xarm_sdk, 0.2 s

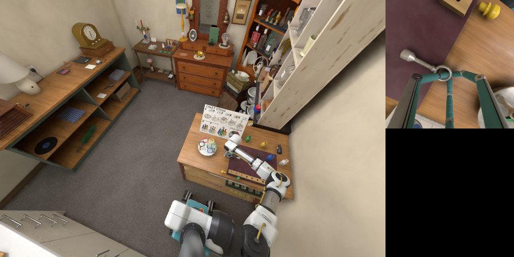R 592 -109 812, 1 0 -100, -4 100 0, 6, tips 0 -8 199, 8 4 199, -10 5 200. Base. Camera 44 20 1972, 51 20 -84, 37 -93 0
arm.set_servo_cartesian([592.1, -108.8, 812.5, -179.9, 0.4, -177.6])
arm.set_gripper_position(28)
arm.move_thumb(0.0, -8.4, 198.8)
arm.move_index(7.6, 4.0, 199.4)
arm.move_middle(-9.6, 5.0, 200.3)
base.move(0.0, 0.0, 0.0)

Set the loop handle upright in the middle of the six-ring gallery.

arm.set_servo_cartesian([589.9, -113.2, 830.3, -179.7, 0.0, -177.6])
arm.set_gripper_position(20)
arm.move_thumb(0.0, -6.7, 198.2)
arm.move_index(7.3, 3.5, 199.2)
arm.move_middle(-9.2, 5.0, 201.0)
base.move(0.0, 0.1, 0.0)
